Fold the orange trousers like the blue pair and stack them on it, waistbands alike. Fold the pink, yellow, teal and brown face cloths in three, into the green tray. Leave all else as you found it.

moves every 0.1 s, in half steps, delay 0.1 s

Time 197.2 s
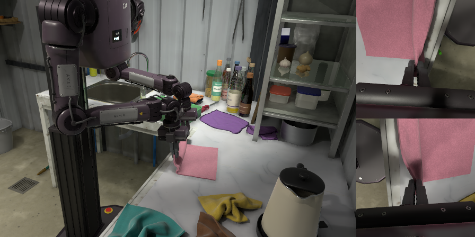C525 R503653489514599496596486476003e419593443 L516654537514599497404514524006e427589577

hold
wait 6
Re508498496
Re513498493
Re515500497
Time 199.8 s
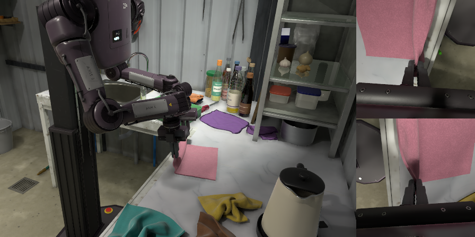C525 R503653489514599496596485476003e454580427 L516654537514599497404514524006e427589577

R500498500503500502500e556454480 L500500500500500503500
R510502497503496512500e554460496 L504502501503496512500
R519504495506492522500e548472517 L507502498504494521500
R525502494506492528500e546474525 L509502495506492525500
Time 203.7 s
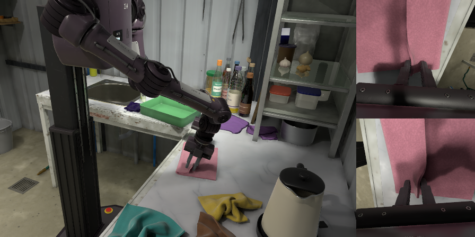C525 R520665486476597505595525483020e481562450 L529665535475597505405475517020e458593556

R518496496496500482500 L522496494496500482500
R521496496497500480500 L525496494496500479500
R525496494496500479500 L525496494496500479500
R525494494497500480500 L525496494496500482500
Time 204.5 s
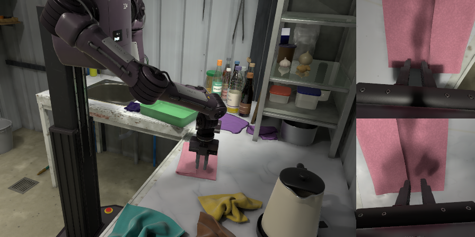C525 R531662484498600500598502482020e480562441 L540663531497600501402497518020e458593561

R523484493498500496500 L522484482498500496500
R519484495499500494500 L518486483499500494500
R510490497 L510490490
R501496498
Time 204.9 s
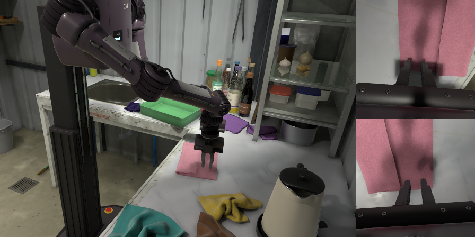C525 R536659483501600500598499482020e481560441 L544660527500600500402500518020e461593560

L498498499
hold
hold
Re494508508
Re487520507
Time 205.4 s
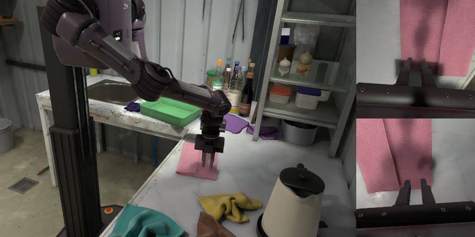C525 R536659483501600500598499482020e481561441 L544660527500600500402500518020e461593560

R496500499e481528508
Re480530510
Re480528510
Re479528511
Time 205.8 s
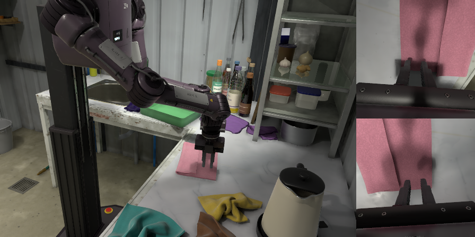C525 R536659483501600500598499482020e476567442 L544660527500600500402500518020e461593560

Re476528512
R497498500e476526514
Re476526514
Re476526514
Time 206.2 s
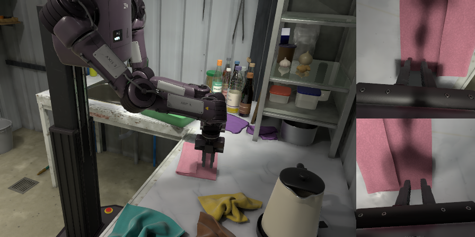C525 R536659483501600500598499482020e470574445 L544660527500600500402500518020e461593560

Re473526515
Re474524518
Re473522519
Re473520519
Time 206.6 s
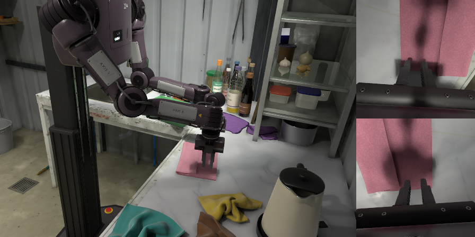C525 R536659483501600500598499482020e463580448 L544660527500600500402500518020e461593560

R498498499498500499518e474518518 L497500500500500500518
R502502497500500500500e491506515 L501502498500500503500
R508506496502500504500 L508506496501500506500
R514510495501500506500 L512508494501500506500
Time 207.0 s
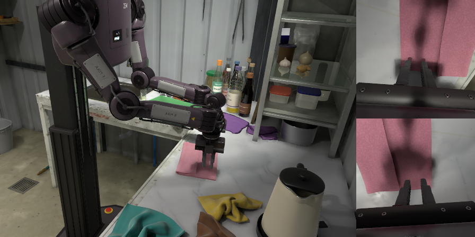C525 R537660482499600500598501482020e461581452 L545661527498600500402498518020e463592558

R516510495501500506500 L512510494501500506500
R515508494501500506500 L512510494502500507500
R514508495501500506500 L511508496502500507500
R512508497501500506500 L509508495501500506500
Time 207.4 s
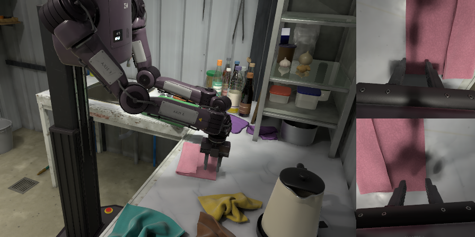C525 R541663482494600501598506483038e468575454 L549664526493600501402493518038e470590556

R512508494501500506500 L509508495501500506500
R508508496502500504500 L508510496
R502510497 L502512497502500501500
R497506498 L497508500
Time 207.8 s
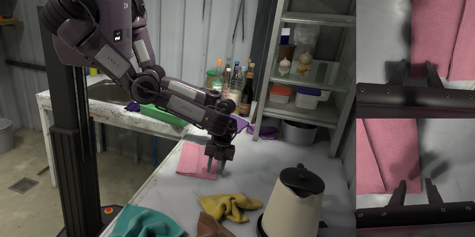C525 R544666481490600502598510483038e475569457 L551667525490599502402489518038e474589555

L497502500
R494498498
hold
hold
